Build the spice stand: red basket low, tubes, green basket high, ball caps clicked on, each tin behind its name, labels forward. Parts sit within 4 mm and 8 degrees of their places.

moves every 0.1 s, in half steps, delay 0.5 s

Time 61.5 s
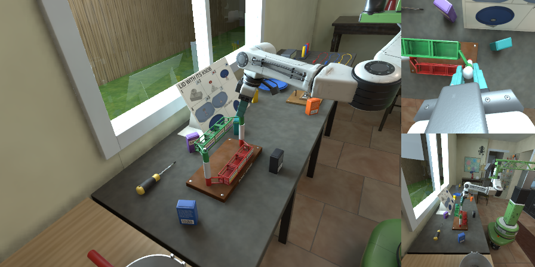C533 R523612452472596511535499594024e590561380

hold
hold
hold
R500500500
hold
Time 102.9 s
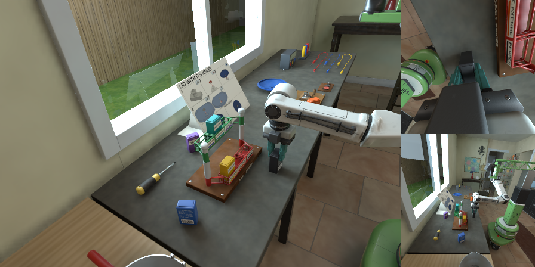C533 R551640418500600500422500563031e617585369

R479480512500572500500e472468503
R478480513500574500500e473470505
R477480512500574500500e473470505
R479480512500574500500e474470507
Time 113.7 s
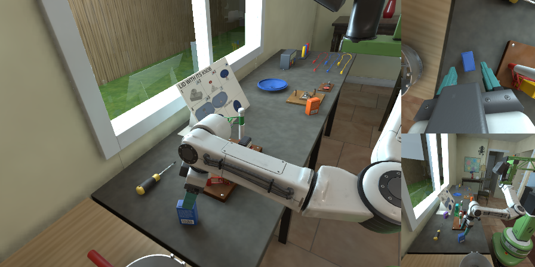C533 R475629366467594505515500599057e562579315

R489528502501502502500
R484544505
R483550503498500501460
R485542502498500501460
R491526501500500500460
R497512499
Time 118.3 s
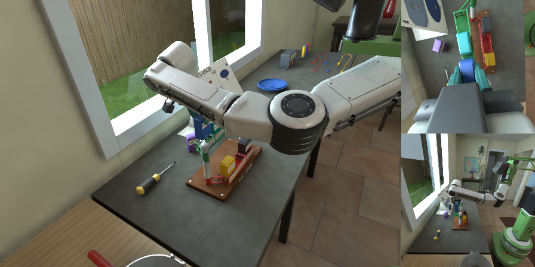C533 R488597419519594528582500443032e533559344

R502538499e507516496
R502528499e506508494
R502514499
R500504500
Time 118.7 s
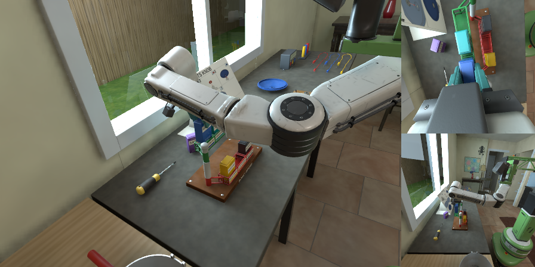C533 R488602419520594528582500443032e534562345

hold
hold
hold
R500500500500500500514
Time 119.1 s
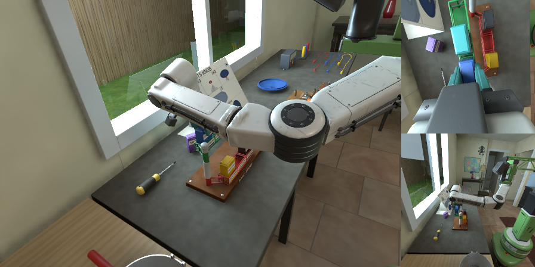C533 R488608418520594528582500443032e535564344

hold
hold
hold
hold
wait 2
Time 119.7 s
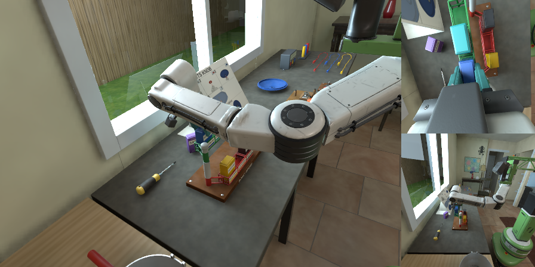C533 R488608418520594528582500443032e535564345

hold
R502484499
R500470500
R499454503498498501500
R498446508497494499506
R493450523496482500500
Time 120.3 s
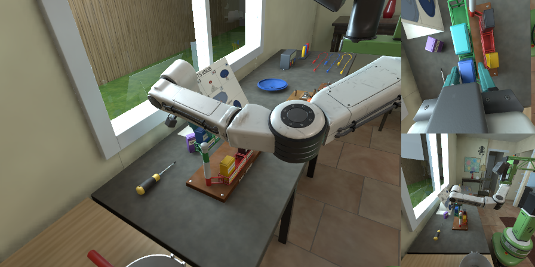C533 R488608419520594528582500443046e535564344

R484464540491470501532
R477484563486454499500e476468552
R471500579483442499500e475470567
R469518584484438500500e477480575
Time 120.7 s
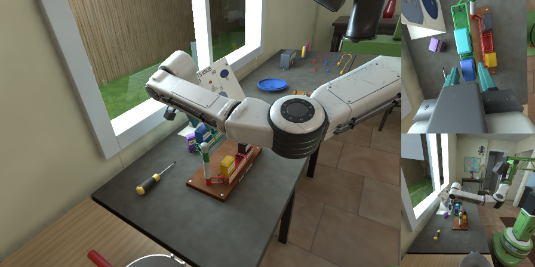C533 R488600419519594527583499445046e533560345

R468534583486438504500
R471558576489442505500
R475578567490448503500
R479594557493454504500
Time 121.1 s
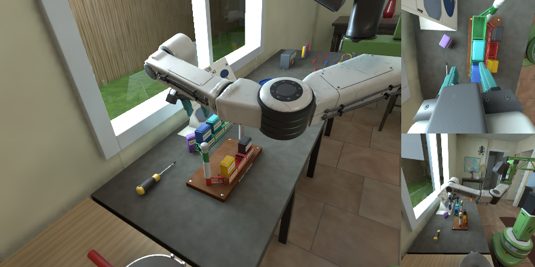C533 R484595432511597523596495474060e529554355

R482600548494462506500
R487592536496472505500e506532548
R491576524497480502500
R496550512498488501500
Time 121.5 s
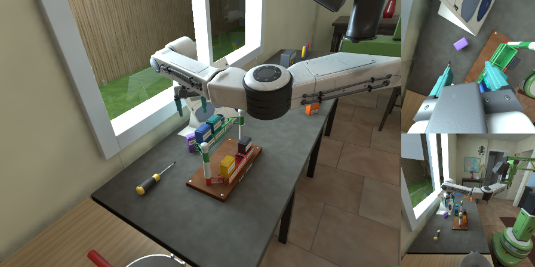C533 R477607448501599517599496516078e526555372

R499530505
R500512500
R499504498
hold
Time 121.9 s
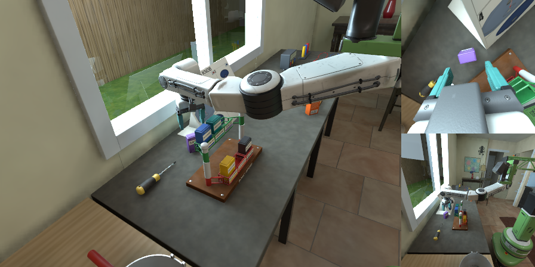C533 R474626456495599513592500538078e527562383

hold
R499512503
R499526503
R499542505
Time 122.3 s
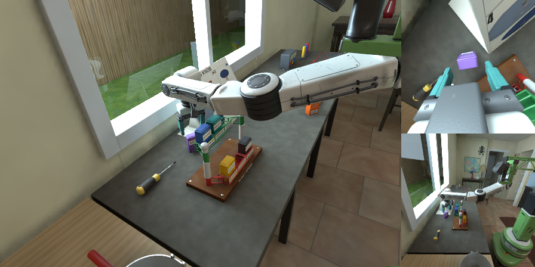C533 R474630457495599512592500540078e528564385

R499548505501500502460
R499540505501500502460
R499524503500500500460
R499510503
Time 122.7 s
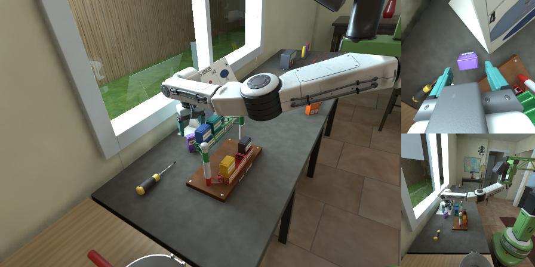C533 R474633457495599512592500540078e528565386

hold
R500498500500500500460
R500498500500500500460
R500498500500500500460
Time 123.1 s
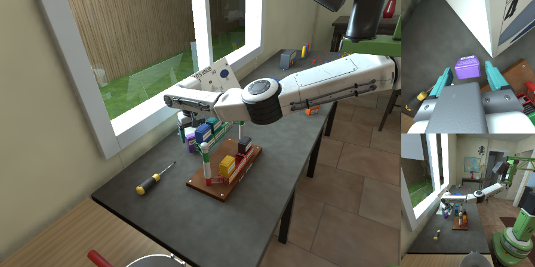C533 R474641458494599513592500540078e530569389

R500498500500500500490
R500498500500500500490
R500498500500500500490
hold
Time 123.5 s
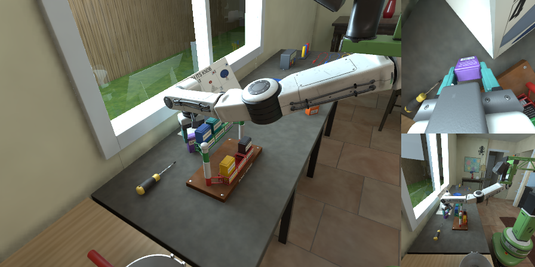C533 R473641458495599513592500540054e530570389

hold
R502490499
R502476499
R500456500
R502438499e490466483
R510418497500496500500
R519404493500490500500
R533396489500484500500
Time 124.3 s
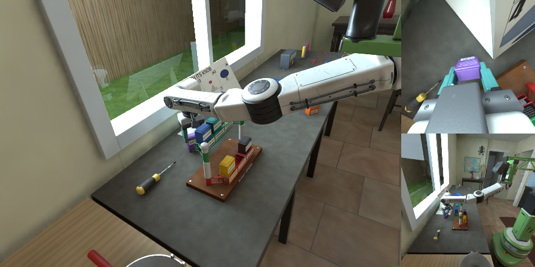C533 R474640458495599513592500540053e530569388

R542392484500480500500e490450452
R550388482500476500500e493448453
R556388480501474497500e495456461
R562394479501470497500e499476468
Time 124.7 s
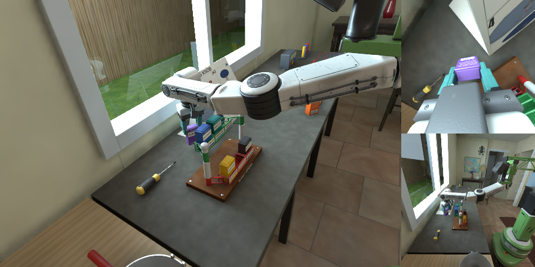C533 R475626458494599513591500542053e527561383

R566404478499468498500e502492476
R570428476499466498500e504508479
R571460474499466498500e504510476
R561500477500470500500e505500469
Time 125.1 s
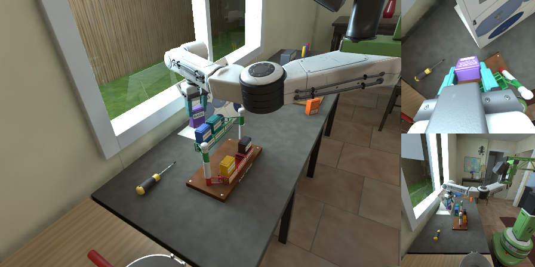C533 R484603454491599512583501555053e525551373

R549532484500478500500e505500469
R528552492501486497500e504504476
R511554498e504516488
R502542499e503516493
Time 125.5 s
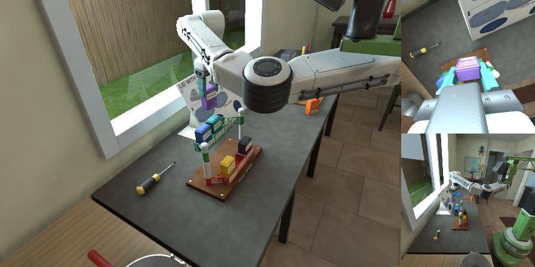C533 R498585449489599509568500573053e526551367

R502528499e502514496
R500512500e502510499
hold
hold
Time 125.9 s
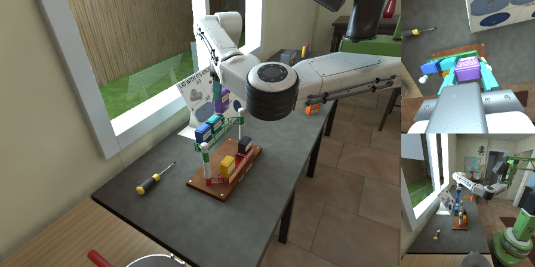C533 R506592446489599508557500582053e527552362

hold
R502504499
R502512499
R500524500
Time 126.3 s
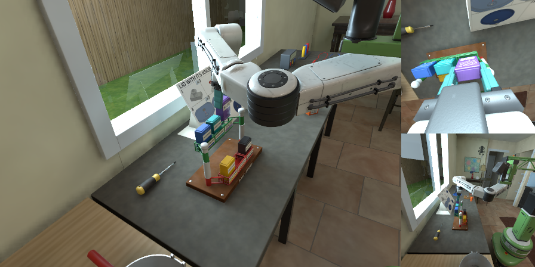C533 R506597446489599508557500582053e527554362

R500532500
R502538499
R502536499
R502526499
R502516499
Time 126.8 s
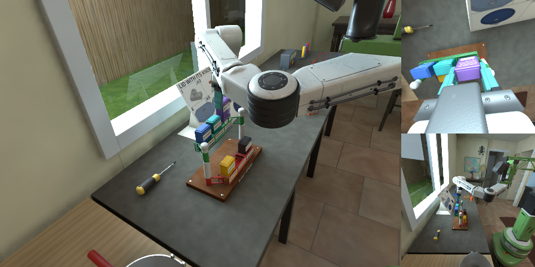C533 R506599446489599508557500582053e528556362

hold
hold
hold
R500498500500500500510
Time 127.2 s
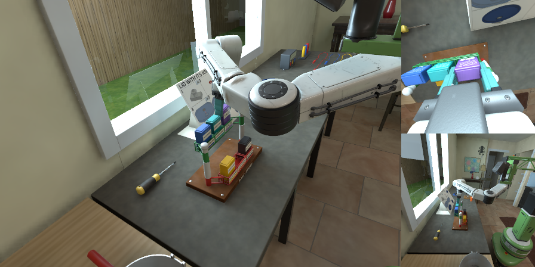C533 R507607446489599508557500582053e529561361

R500498500500500500505
hold
hold
hold
hold
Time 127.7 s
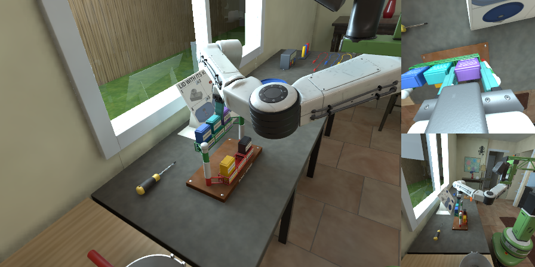C533 R507608446489599508557500582053e529561361

hold
hold
R500488500
R500474500
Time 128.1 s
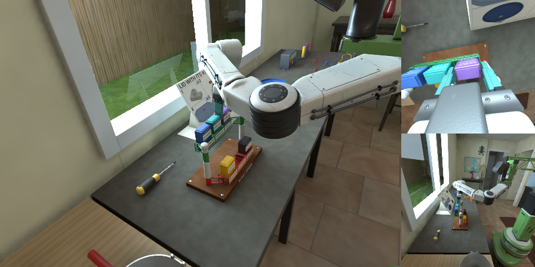C533 R507608446489599508557500582058e529561361

R503460501e493472504
R504454502
R513458506499498498500
R525468515501494497500
R548486529501490495500
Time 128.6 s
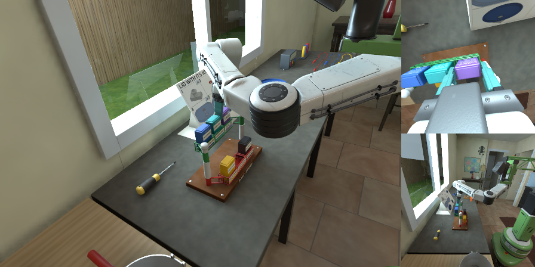C533 R506606446489599508557500582058e529560361

R566498544502484492500
R583508552501480490500e495510550
R594514558501480490500
R597518560501480490500
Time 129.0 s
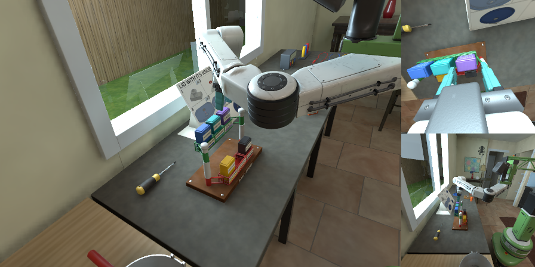C533 R509597447490599508555499583058e527555363

R596524561502478487497
R596528561502478487500e507530566
R595530560500478488500e510526571
R596530558498478489500e514530569
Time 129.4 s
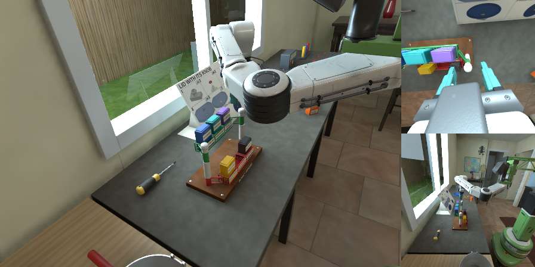C533 R526599458495600507543495590058e526558373

R595532560500478488500e519534570
R595532560500480488500e522530571
R595532560500480488500
R594532558498478489500
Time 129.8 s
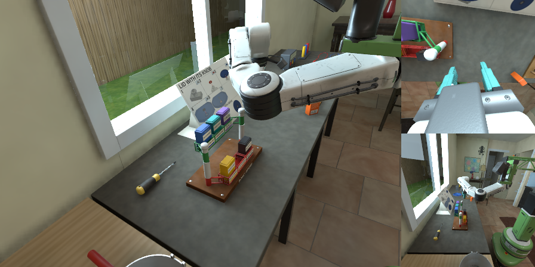C533 R547604471502600508528492596055e528564388

R594532558498478489500
R595532560498480489500e538526570
R595532559498480489500e543522570
R594532558498478489500e548526567
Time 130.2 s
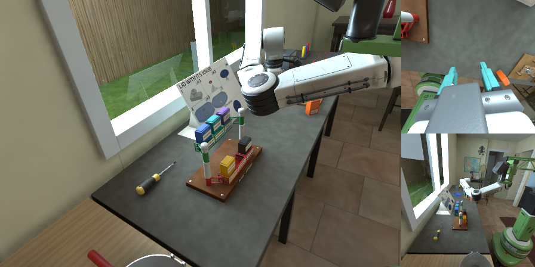C533 R567611483509599507512491599055e533571403

R595530560498478489500e551524565
R595530559498480489500e554520566
R594530558497480490500e556518562
R582528551497482490500e554516554
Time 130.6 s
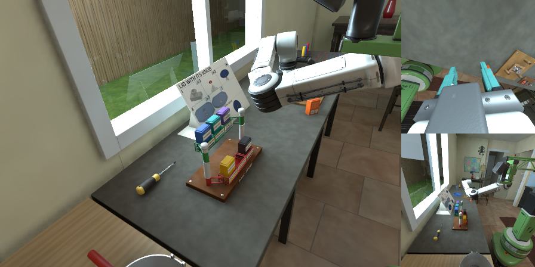C533 R587618495516598507495493600055e542577419

R571524544498484492500
R549518531499488494500
R531510521500494496500
R513504511
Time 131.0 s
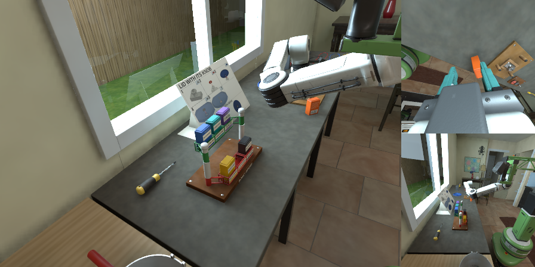C533 R608625508522597507479497598055e554581433

hold
hold
hold
R503512501500498500500
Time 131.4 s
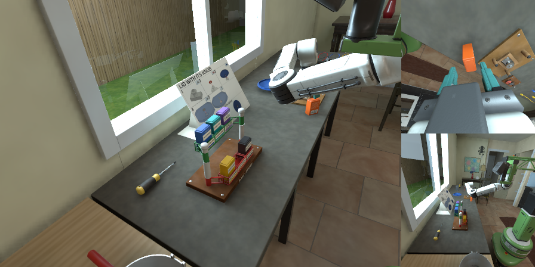C533 R619629515526596507471500596055e562583440

R508528502
R513544502
R514548503500500500460
R511540503500500500460
R507524503502500499460e504504500
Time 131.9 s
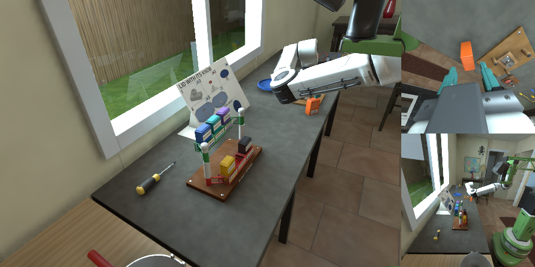C533 R620630515526596508471500596055e563584440

R503510501e498498501
R500504500500500500460
R500500500500500500462
hold
